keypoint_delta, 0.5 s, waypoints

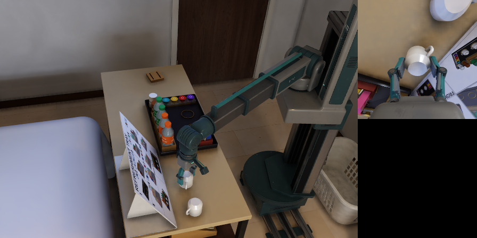R 73 1164 975, 0 100 0, -71 0 -71, 57. Base. Camera 1225, 2 66 75, 100 -4 0

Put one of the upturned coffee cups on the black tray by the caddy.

R509443565454499518543500486
